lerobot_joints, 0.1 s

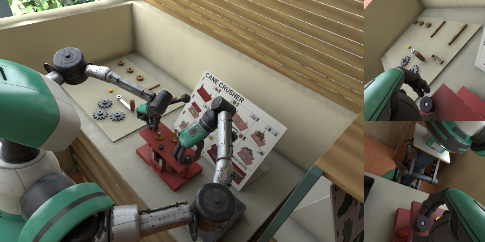R joints 100 39 -81 76 122 -113 -107, 492 -177 137, -1 0 -100, -90 44 1, 36, tips 15 21 124, 24 72 125, 7 73 125, -10 40 66, -21 39 60. L joints 116 11 -99 88 82 -114 140, 515 31 139, 0 0 -100, -36 -93 0, 35, tips 15 -21 124, 24 -71 126, 7 -72 126, -10 -41 65, -22 -39 59. Torso joints 179. Base. Camera 9 -489 846, 59 44 -68, 66 -74 9
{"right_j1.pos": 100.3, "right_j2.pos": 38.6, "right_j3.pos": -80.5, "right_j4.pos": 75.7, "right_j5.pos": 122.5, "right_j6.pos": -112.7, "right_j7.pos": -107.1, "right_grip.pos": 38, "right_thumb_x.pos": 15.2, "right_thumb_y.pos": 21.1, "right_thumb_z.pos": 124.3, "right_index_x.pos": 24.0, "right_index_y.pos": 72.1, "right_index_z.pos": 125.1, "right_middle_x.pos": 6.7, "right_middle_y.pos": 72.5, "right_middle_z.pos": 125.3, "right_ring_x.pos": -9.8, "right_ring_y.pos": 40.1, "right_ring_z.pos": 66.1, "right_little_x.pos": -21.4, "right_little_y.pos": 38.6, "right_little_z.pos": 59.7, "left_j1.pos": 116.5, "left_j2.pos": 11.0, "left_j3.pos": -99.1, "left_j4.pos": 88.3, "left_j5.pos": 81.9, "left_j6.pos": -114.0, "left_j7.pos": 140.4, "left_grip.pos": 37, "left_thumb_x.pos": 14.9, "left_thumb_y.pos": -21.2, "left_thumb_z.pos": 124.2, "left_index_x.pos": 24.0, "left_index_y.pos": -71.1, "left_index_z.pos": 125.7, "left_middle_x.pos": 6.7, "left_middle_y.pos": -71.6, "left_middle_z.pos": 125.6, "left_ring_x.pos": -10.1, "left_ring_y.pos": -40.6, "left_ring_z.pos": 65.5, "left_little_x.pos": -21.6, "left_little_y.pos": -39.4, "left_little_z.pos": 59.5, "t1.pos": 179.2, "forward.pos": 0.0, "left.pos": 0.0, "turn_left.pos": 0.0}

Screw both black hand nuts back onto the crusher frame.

{"right_j1.pos": 100.3, "right_j2.pos": 39.2, "right_j3.pos": -80.9, "right_j4.pos": 75.8, "right_j5.pos": 123.0, "right_j6.pos": -111.3, "right_j7.pos": -105.5, "right_grip.pos": 16, "right_thumb_x.pos": 15.2, "right_thumb_y.pos": 32.1, "right_thumb_z.pos": 124.3, "right_index_x.pos": 24.0, "right_index_y.pos": 61.1, "right_index_z.pos": 125.1, "right_middle_x.pos": 6.7, "right_middle_y.pos": 60.6, "right_middle_z.pos": 125.2, "right_ring_x.pos": -9.9, "right_ring_y.pos": 40.0, "right_ring_z.pos": 66.0, "right_little_x.pos": -21.1, "right_little_y.pos": 38.6, "right_little_z.pos": 59.7, "left_j1.pos": 117.7, "left_j2.pos": 11.2, "left_j3.pos": -100.7, "left_j4.pos": 89.6, "left_j5.pos": 82.4, "left_j6.pos": -111.9, "left_j7.pos": 139.0, "left_grip.pos": 17, "left_thumb_x.pos": 14.9, "left_thumb_y.pos": -32.2, "left_thumb_z.pos": 124.3, "left_index_x.pos": 24.0, "left_index_y.pos": -65.1, "left_index_z.pos": 125.7, "left_middle_x.pos": 6.7, "left_middle_y.pos": -60.6, "left_middle_z.pos": 125.6, "left_ring_x.pos": -10.1, "left_ring_y.pos": -40.5, "left_ring_z.pos": 64.7, "left_little_x.pos": -20.9, "left_little_y.pos": -39.4, "left_little_z.pos": 58.8, "t1.pos": 180.5, "forward.pos": 0.0, "left.pos": 0.0, "turn_left.pos": 0.0}
